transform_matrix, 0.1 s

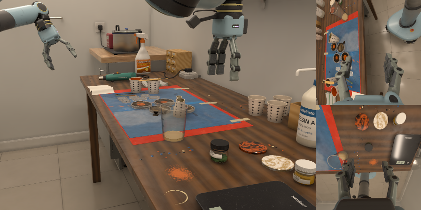R 391 -531 998, 0 0 -100, -72 -70 0, 72. L 539 131 970, -13 -59 -80, -58 70 -43, 84. Camera -356 -695 1144, 87 41 -29, 42 -91 0
right matrix: 0.699 -0.715 -0.003 0.391 -0.715 -0.699 0.002 -0.531 -0.004 0.001 -1.000 0.998; gripper: 0.072
left matrix: -0.807 -0.576 -0.130 0.539 -0.403 0.698 -0.592 0.131 0.432 -0.425 -0.796 0.970; gripper: 0.084

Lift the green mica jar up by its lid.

right matrix: 0.699 -0.716 -0.002 0.391 -0.716 -0.699 0.001 -0.531 -0.002 0.001 -1.000 0.975
left matrix: -0.807 -0.576 -0.130 0.540 -0.403 0.698 -0.592 0.131 0.432 -0.426 -0.795 0.947
